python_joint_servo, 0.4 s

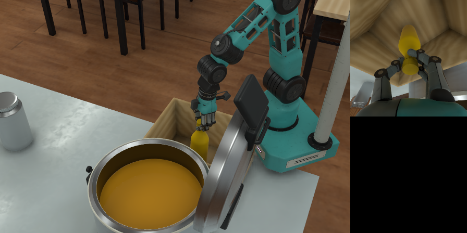R joints -9 7 130 0 35 -90, 368 56 235, 14 2 -99, -16 99 0, 19, tips 0 -14 122, 19 5 120, 0 19 124, -19 9 121. Camera 809 1057 1302, -24 -69 -69, -94 34 -1
arm.servo_j([-0.158, 0.130, 2.263, -0.001, 0.605, -1.574])
arm.gripper.move(0.019)
arm.move_thumb(0.000, -0.014, 0.122)
arm.move_index(0.019, 0.005, 0.120)
arm.move_middle(0.000, 0.019, 0.124)
arm.move_ring(-0.019, 0.009, 0.121)

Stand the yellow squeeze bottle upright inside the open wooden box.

arm.servo_j([-0.160, 0.132, 2.270, -0.001, 0.594, -1.572])
arm.gripper.move(0.004)
arm.move_thumb(0.000, 0.000, 0.116)
arm.move_middle(0.000, 0.000, 0.117)
arm.move_ring(-0.019, 0.004, 0.119)
